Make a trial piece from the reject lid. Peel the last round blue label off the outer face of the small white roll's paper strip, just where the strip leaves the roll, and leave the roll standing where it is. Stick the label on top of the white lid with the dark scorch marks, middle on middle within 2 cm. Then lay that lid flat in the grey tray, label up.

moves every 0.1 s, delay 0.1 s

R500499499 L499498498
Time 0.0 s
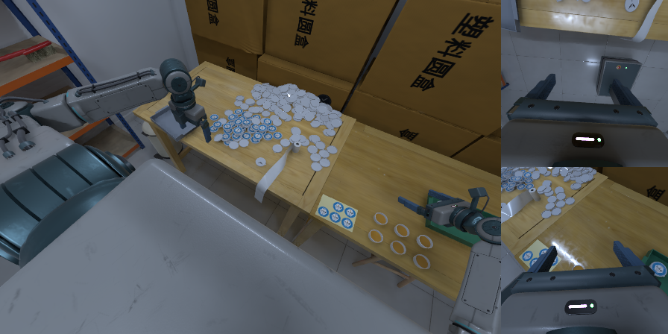C558 R645658318486563576598498520110e602641203 L450631367500600500583500445110e370580325

L500499500
R500498499 L502499503501500499491
R500496499 L506501512502499497500
R500494499 L511503524503498494487
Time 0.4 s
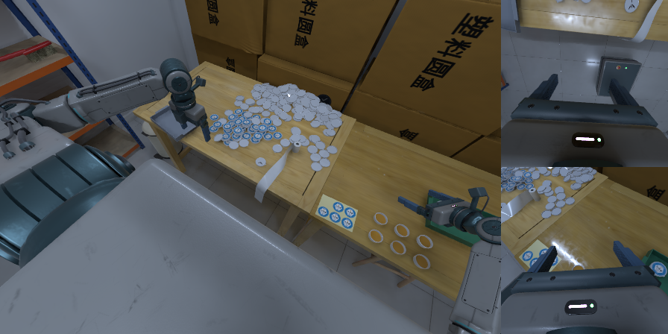C558 R645658319486563576598498520110e602641204 L450631368501600500583499445101e370581325

R500492499 L519507538505498490500
R500489499 L527509551506497487486
R500487499 L536512559507497486500
R500486499 L544513562507498485488
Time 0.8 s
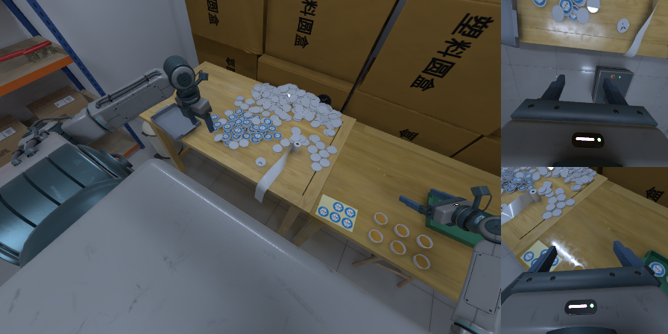C558 R645655319486563576598498520110e602640204 L456633380511599505584493447074e377595325

R501485499 L552513560506499485500
R501485498 L559512556505500486488
R500484498 L565510549504502487500
R500484498 L570508542503504488490
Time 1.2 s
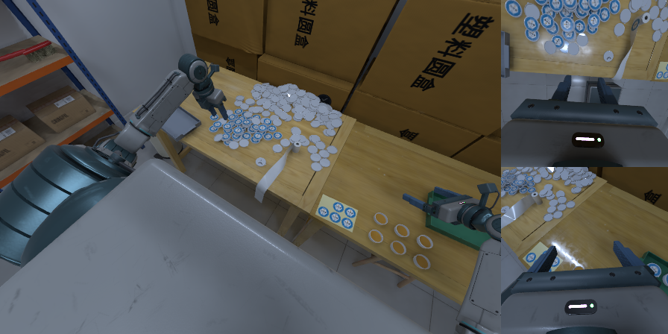C558 R645651318486563576598498520110e604639203 L474638401528595510583481447050e405620330

R500484499 L574505534502506489500
R500484499 L577502528502507490490
R500484499 L579499521502508492500
R500485498 L581496516501509493491
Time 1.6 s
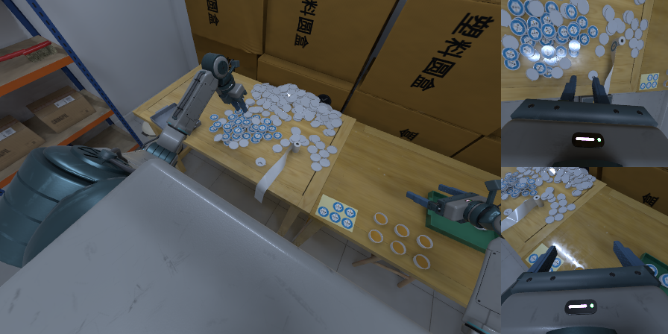C558 R645647318486563576598498520110e605638203 L493639410538592509577474442030e425626334

R500485498 L582492510501510494500
R500485498 L583489505501511494492
R499484499 L583486500501512495500
R499484499 L582483495502513496495
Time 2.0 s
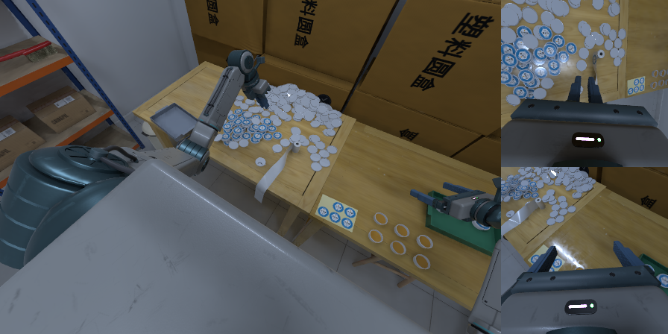C558 R645642318486563576598498520110e607637203 L522637413546589505567469433013e456626339

R499484499 L580480491502513497500
R499485499 L577479489502513497494
R499486499 L569480488501512497500
R499488499 L558482489501511498500
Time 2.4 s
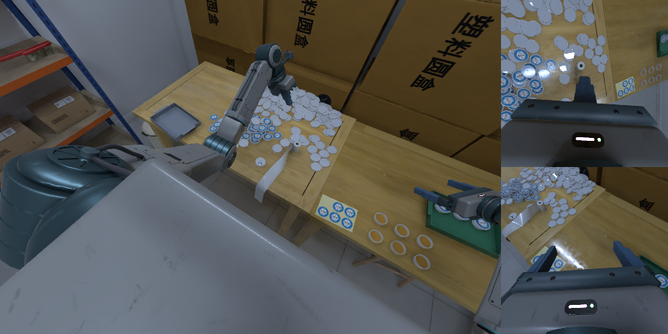C558 R644638318486563576598498520110e608636204 L546632411549587499556468424000e477620339

R499490499 L543486491501508498500
L528490494501505499500
R499495499 L516494497501503499500
L507496498
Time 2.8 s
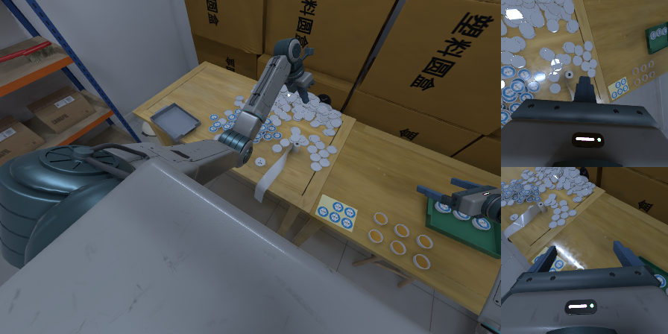C558 R644636318486563576598498520110e609636204 L557629409549587496550468420000e486616339

R499497500
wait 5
R498498499 L498498499
R497497499 L497498499
hold
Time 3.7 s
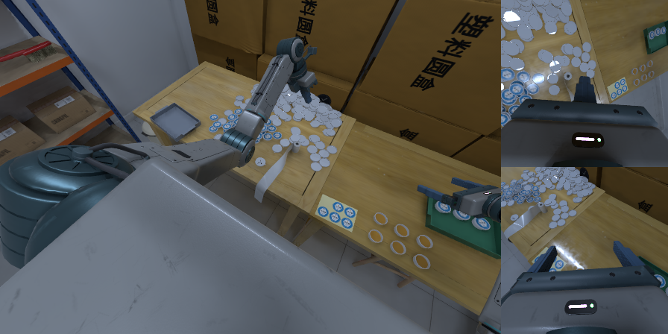C558 R644635318486563576598498520110e609635204 L558628409550587496549468419000e487616339

hold
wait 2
R499500499 L499499499
R499503499e500505502 L499503499e501503501
R499509499e500511502 L499509499e501509501
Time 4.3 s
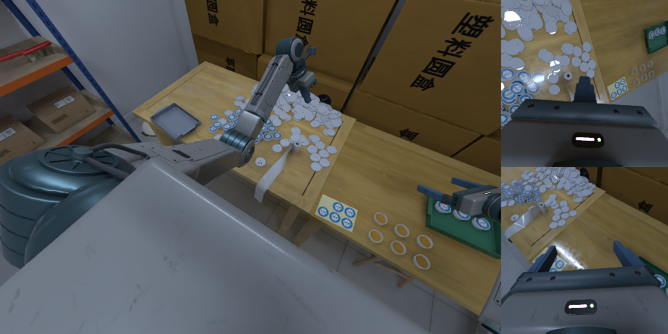C558 R644635318486563576598498520110e609635204 L558628408550587496549468419000e487616339

R499516499e500518503 L499517499e501516501
R499523500e499524502 L499523500e501522501
R500530500e498528502 L499530500e500526500
R499533500e498530502 L499532500e500528500
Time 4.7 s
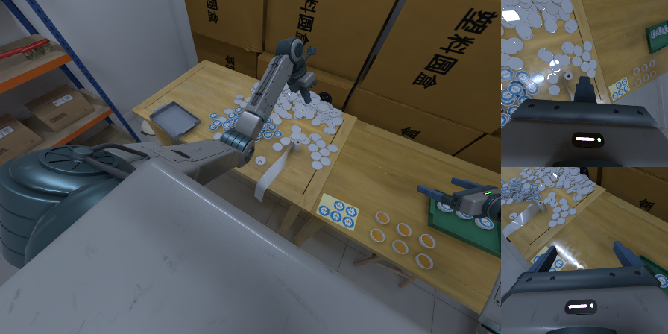C558 R644635318486563576598498520110e609636204 L558628408550587496549468419000e487616339

R499531499e498530502 L498531499e500529500
R499529499e499530502 L498529499e501528501
R499527499e500529502 L498528499e501528501
R499528499e500529502 L499528499e501528501
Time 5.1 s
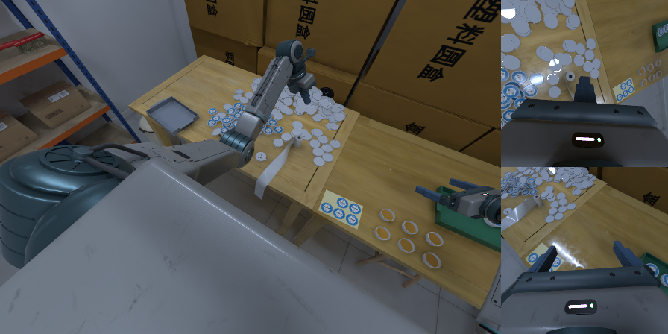C558 R644637318486563576598498520110e608637204 L558630408550587496549468419000e487618339

R499528499e499530502 L499529499e501528501
R499527500e500530503 L499528499e501528501
R499528500e500530503 L499528499e501528501
R499528500e500530503 L499528499e501528501
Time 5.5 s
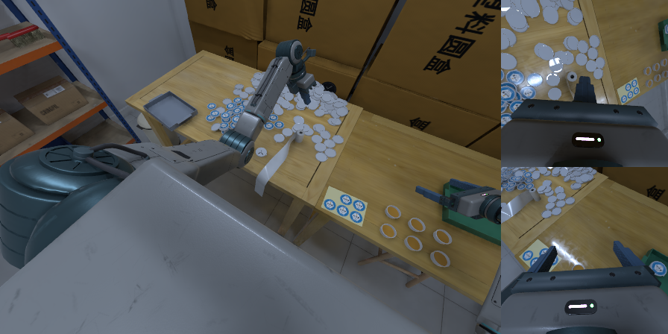C558 R644637318486563576598498520110e608636204 L558630408550587496549468419000e487617339

R499529499e499530502 L499528500e501528501
R499528499e500530502 L499528500e501528501
R499528499e500530502 L499528500e501528501
R499527499e500530502 L499527499e501528501
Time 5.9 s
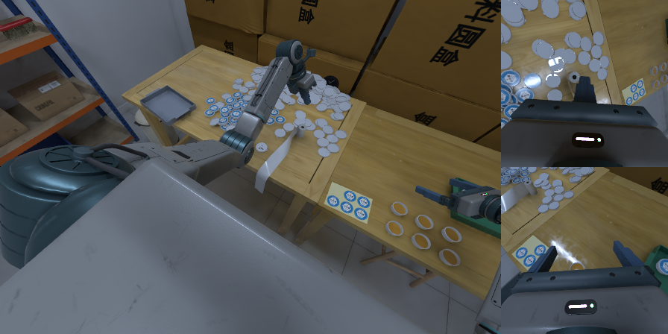C558 R644637318486563576598498520110e608637204 L558630409550587496549468419000e487618339

R499527500e500529503 L499527499e501528501
R499527500e500529503 L499528499e501528501
R499527500e500529503 L499528499e501527501
R499527499e500529502 L499528500e501527501
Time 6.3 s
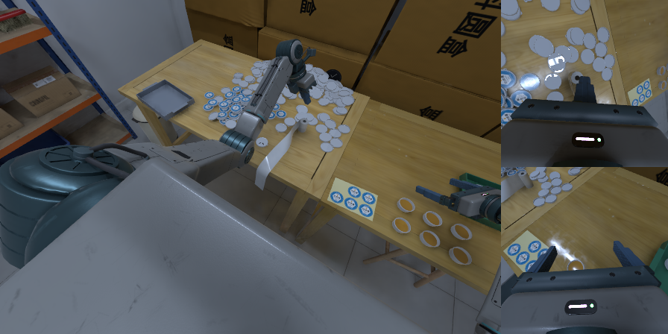C558 R644637318486563576598498520110e609637204 L558630408550587496549468419000e487618339

R499525499e501528502 L499525500e501527502
R499521499e502527503 L499520500e502525503
R499514499e502520503 L499514499e502518502
hold
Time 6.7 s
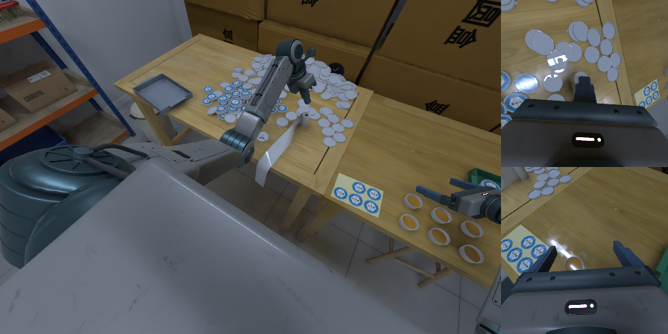C558 R644636318486563576598498520110e609636204 L558629409550587496549468419000e487617339

hold
hold
hold
hold
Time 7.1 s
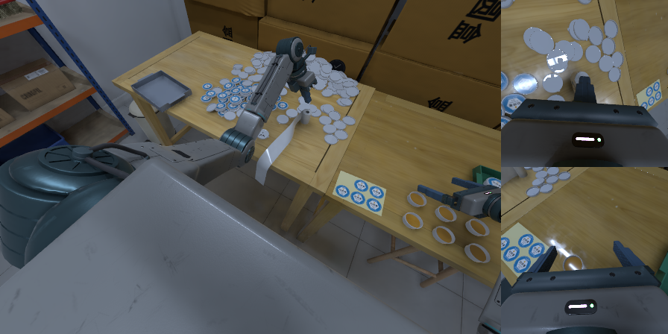C558 R644635318486563576598498520110e609635204 L558628408550587496550468419000e487616339

L494501497499498500500
L486504494497495500500
R499499500 L471509487493490500500
L458515481489485501500
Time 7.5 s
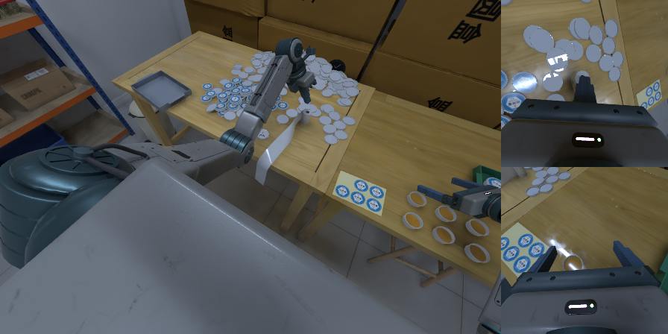C558 R644635318486563576598498520110e609635204 L557628408550587496551468420000e486617339

L454521478488483501500
L457526479489485501500
L471531483492489500500
L484534488
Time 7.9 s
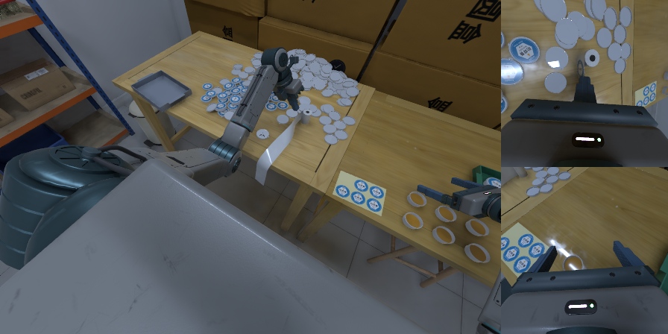C558 R644635318486563576598498520110e609635204 L545634402550587495563460433000e475626335

L498531490
L507524491
L513516489
L517508488
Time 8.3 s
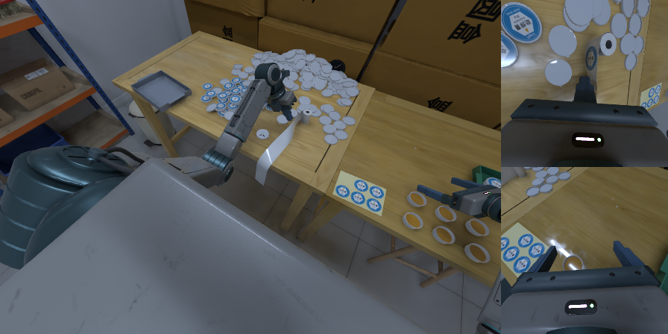C558 R644635318486563576598498520110e609636204 L542645399550586494566457439000e471631330

L519503489
L519500491
L518499494
L517499497
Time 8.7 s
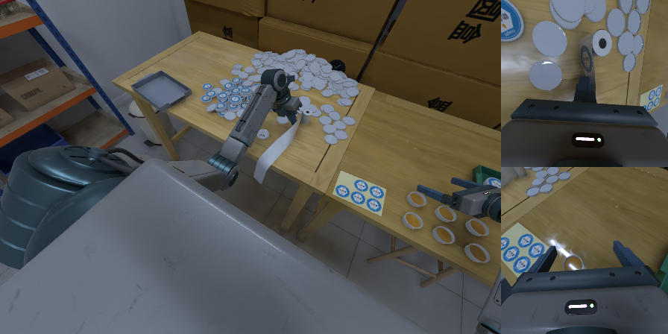C558 R644635318486563576598498520110e609636204 L548646396550586494566457439000e476632327

L515499499
L513498500
L510499501
L507498501
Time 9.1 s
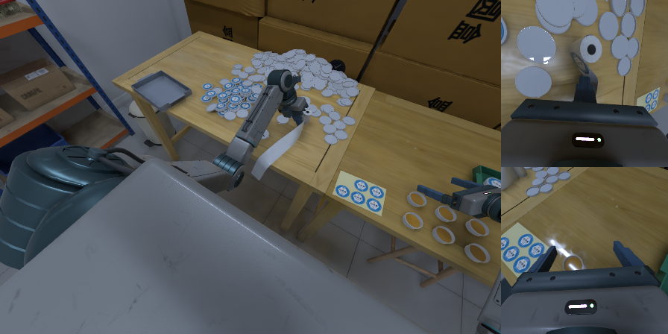C558 R644635318486563576598498520110e609635204 L553646395550586494566457439000e480631327

hold
L499499500
L493499499
L487499498
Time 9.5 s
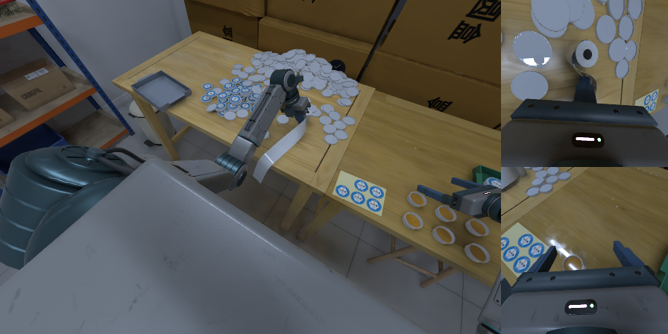C558 R644635318486563576598498520110e609635204 L554646396550586494566457439000e480630327

L480498499
L475497502
L471493507
L472488510
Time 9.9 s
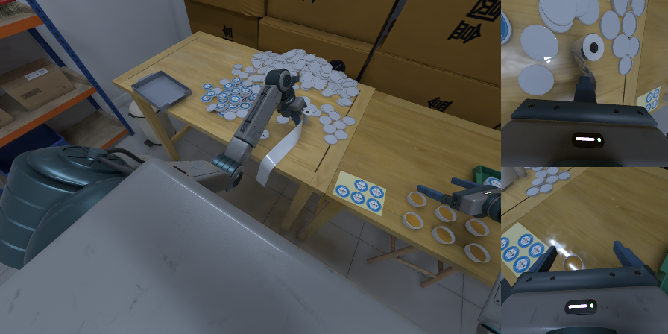C558 R644635318486563576598498520110e609635204 L549646395550586494566457439000e477632327

L477479511500500501500
L485472509500501502514
L498471509502505507500
L511475508504509513534
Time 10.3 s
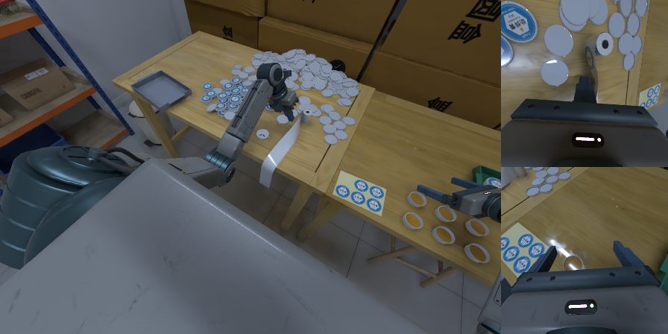C558 R644635318486563576598498520110e609635204 L542641399550587494567458439000e472630331

L524484510506514521500
L533491512508518527540
R500499499 L537495513509520530536
L536496512509520530520
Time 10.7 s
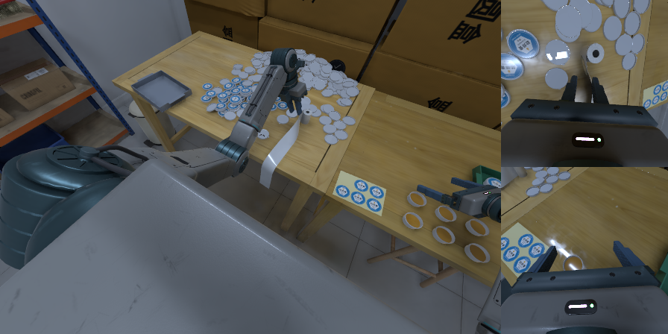C558 R644635318486563576598498520110e609636204 L549636403529596494564476427049e491617336

L528497509508517525500
L519497506506512518500
L510498503504507511500
R498498500 L504498502
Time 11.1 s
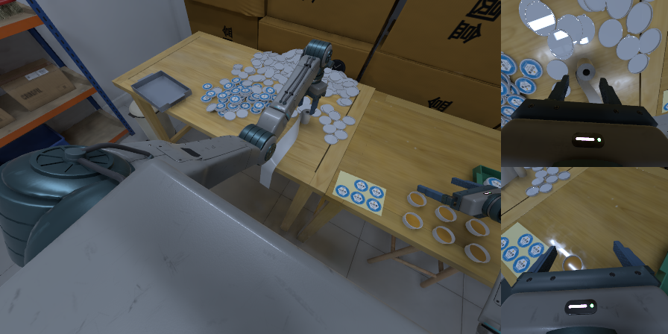C558 R644635318486563576598498520110e609635204 L557635406503600499554497416058e505606336

hold
hold
R499498500
hold
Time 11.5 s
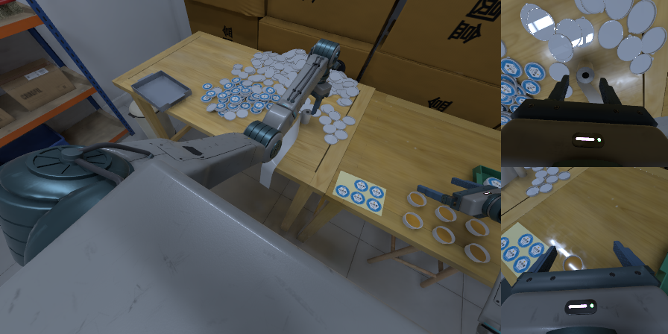C558 R644635318486563576598498520110e609635204 L558635406500600500552500415058e506605336

L500499499
L500501499
L501504499500500499496
L501510500
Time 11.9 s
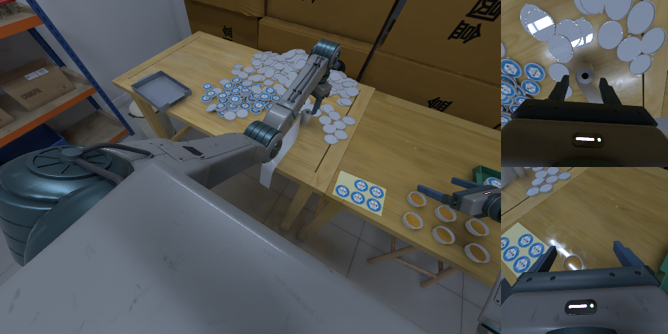C558 R644635318486563576598498520110e609635204 L559636406500600500552500415058e506605336

L501514500500501499494
L500515500
L499512500
L499507499500500500500
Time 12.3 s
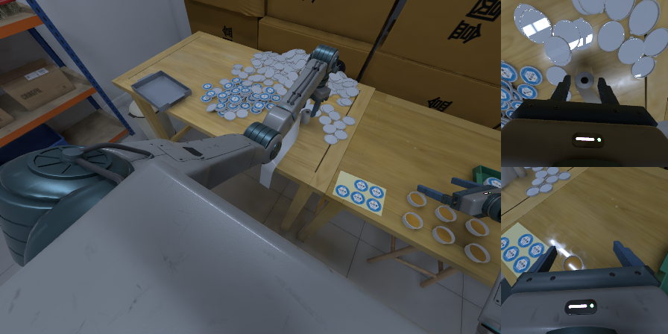C558 R644635318486563576598498520110e609635204 L559640406501600500551500414052e505606336

hold
hold
L499499499500500500485
hold
hold
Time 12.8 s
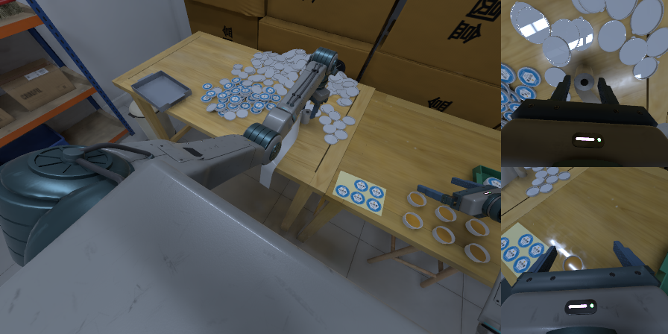C558 R644635318486563576598498520110e609635204 L559641406500600500552500414052e505606335

hold
hold
hold
hold
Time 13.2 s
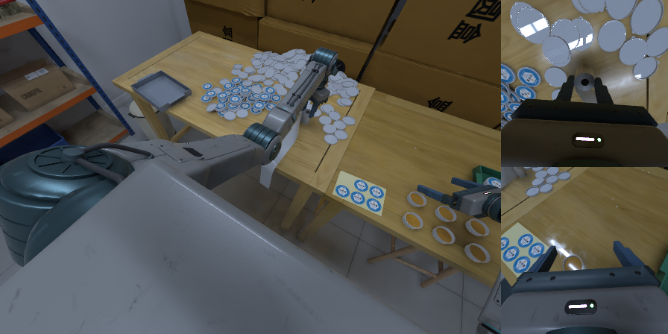C558 R644635318486563576598498520110e609635204 L559641406500600500552500414039e505606335

L499499500500503500500
L499499500500508500500
L499499500500518500500
L498499500500528500500
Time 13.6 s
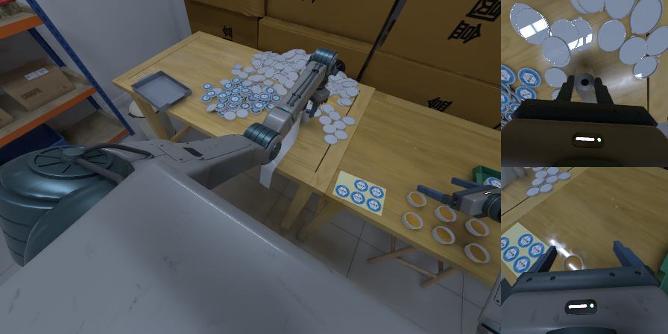C558 R644635318486563576598498520110e609635204 L559641406500600500549500413039e506606335

L498499500500536500500
L498499500500540500500
L499499499500542500500
L499499499500543500500
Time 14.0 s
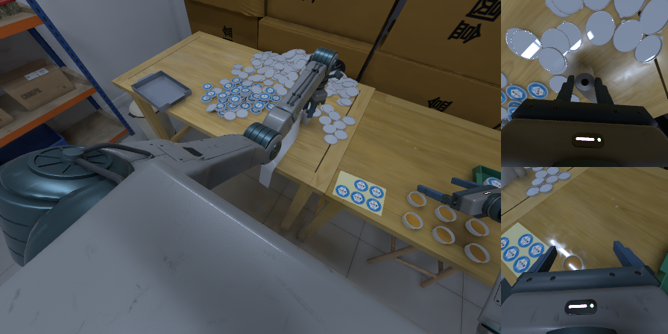C558 R644635318486563576598498520110e609635204 L559641406500600500518500402039e505606336

L499499499500543499500
L499499499500544499500
L499499500500544499500
L499499500500543500500
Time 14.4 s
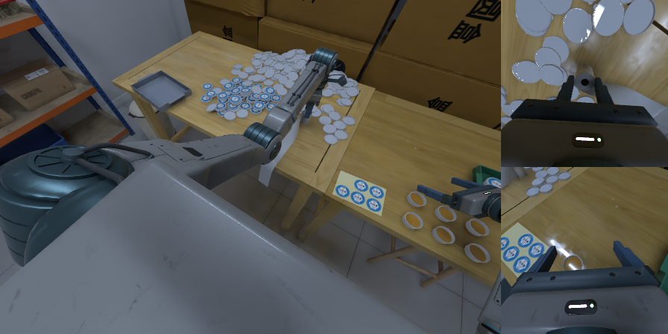C558 R644635318486563576598498520110e609635204 L559641406501600500467500406039e505606336

L499499500501542500500
L499498499501540500500
L499499499500532500500
L499498499500523500515
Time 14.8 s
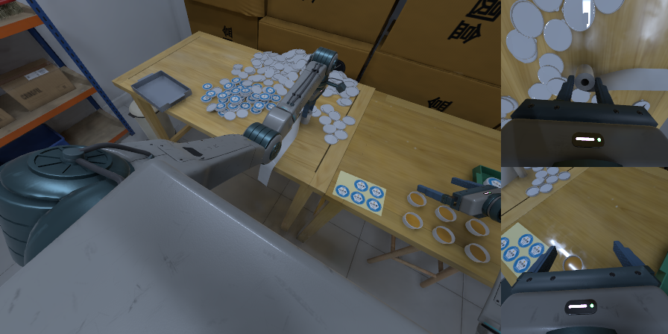C558 R644635318486563576598498520110e609635204 L559641406500600500429500429039e505606335

L498498500500513500500
hold
hold
L499499499
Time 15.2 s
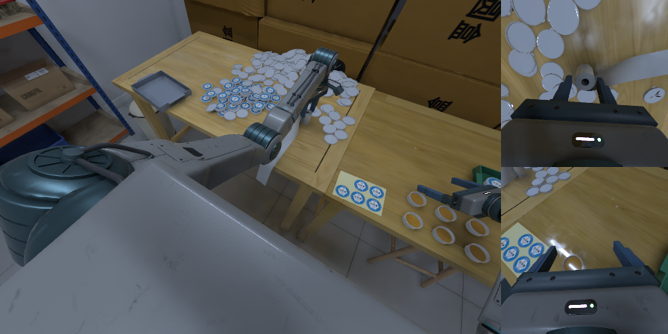C558 R644635318486563576598498520110e609635204 L559641406500600500419500441054e505606336

hold
hold
hold
hold
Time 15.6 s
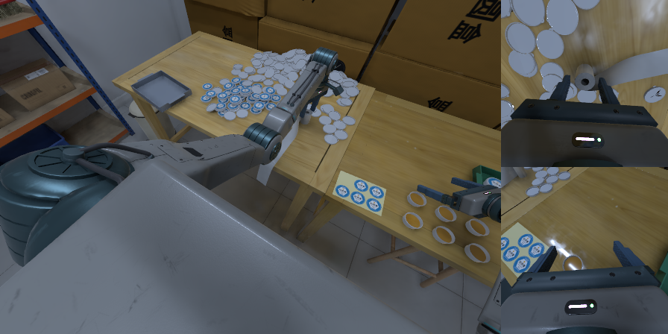C558 R644635318486563576598498520110e609635204 L559641406500600500419500441054e506606335

hold
hold
L499496500
L499493500
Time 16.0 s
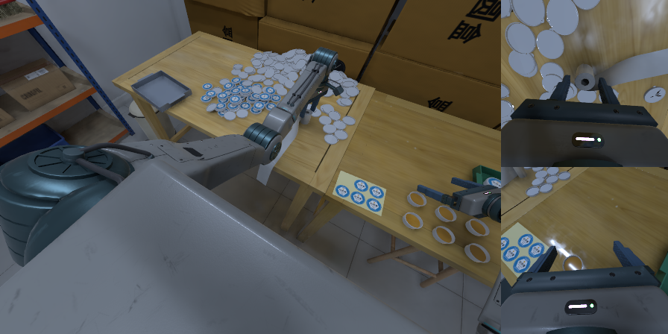C558 R644635318486563576598498520110e609635204 L559641406500600500419500441054e506606335

L499486500500498500500
L499481501500494500495
L499481503500485500500
L500485505500475500490
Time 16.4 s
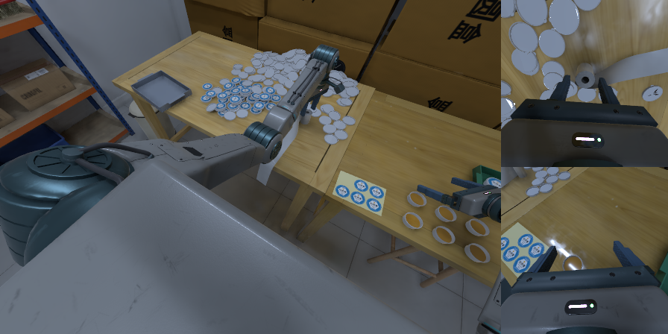C558 R644635318486563576598498520110e609635204 L559639406500600500420500439054e506605336

L501491507500466500500
L501496508500460500495
L502498509500457500500
L501499509500455500494
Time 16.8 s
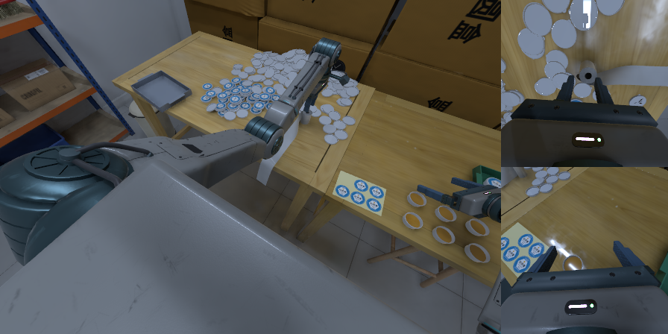C558 R644635318486563576598498520110e609635204 L560635408500600500447500415039e507601338

L501499509500455500500
L501500509500455500495
L502499509500455499500
L502500509500454500495
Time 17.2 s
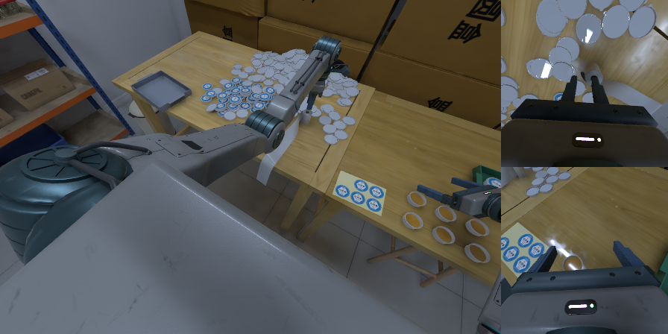C558 R644635318486563576598498520110e609635204 L561635411500600500487500401028e507598340

L502499509500454500500
L501499509500455500496
L501501508500457500500
L501503507500460500500
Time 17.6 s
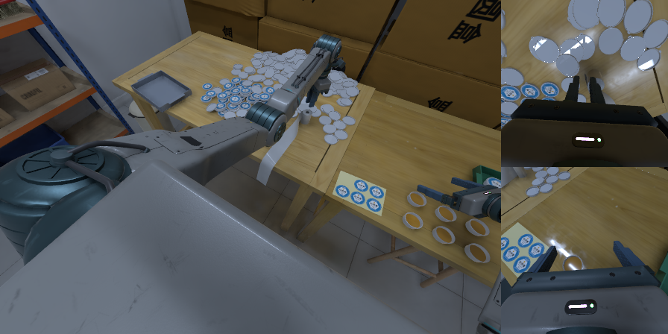C558 R644635318486563576598498520110e609635204 L562636414500600499535500406019e508594342

L501510505500468500500
L500517504500477500500
L499523502501486499500
L499525500
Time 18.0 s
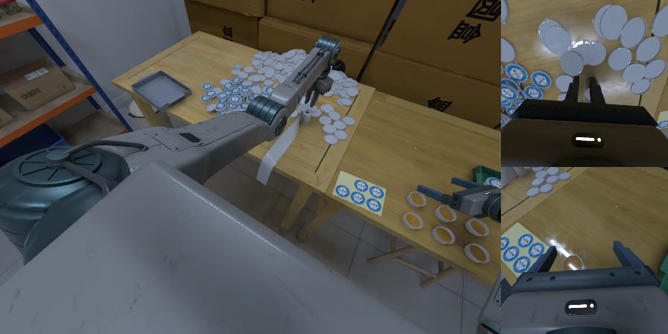C558 R644635318486563576598498520110e609635204 L562639416500600499568500427019e508590344

L499522499
L499515499
L499507499500500500500
hold
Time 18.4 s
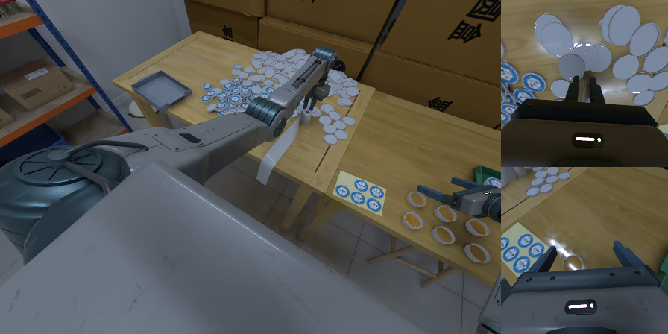C558 R644635318486563576598498520110e609635204 L563646416501600500571500430019e508591344

hold
hold
hold
L497499498
L497499497
